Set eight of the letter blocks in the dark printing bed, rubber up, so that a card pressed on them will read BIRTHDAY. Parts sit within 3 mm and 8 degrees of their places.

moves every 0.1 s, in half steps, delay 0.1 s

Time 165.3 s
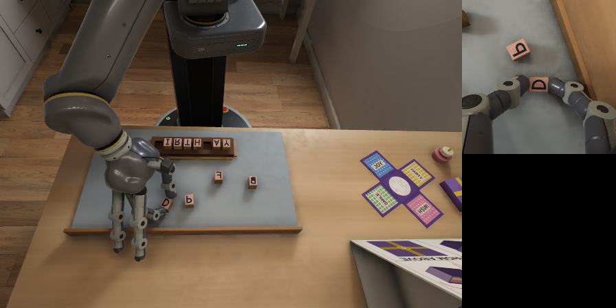C557 R472638310536591483462497407023t500476676i530624657m500522678r470624657e498511376

Rt500505499i500493506m500493498r500492506
Rt500505499i500493506r500493506
Ri500492506r500493505
Ri500495504r500493505
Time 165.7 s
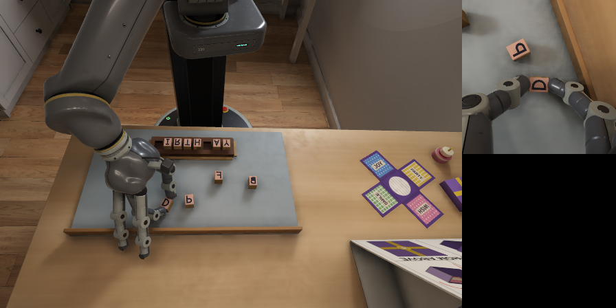C557 R472638310536591483462497407022t500476676i530616665m500522678r470615664e498511376

R500496500i500498501r500492505
R500482500
R502466502i500501499
R503454506
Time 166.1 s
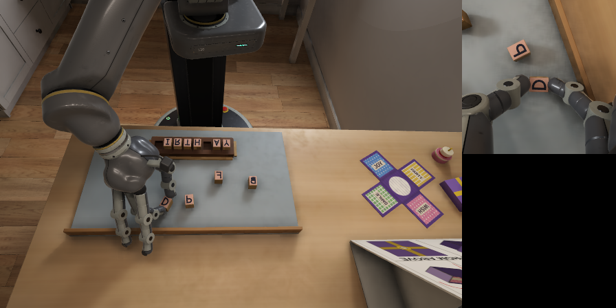C557 R472636310536591482462497407022t500477676i530608670m500522678r470607670e498510377

R510456521500496502500
R525470548498486504500
R542484576497478506500e518456561
R554494599497472510500
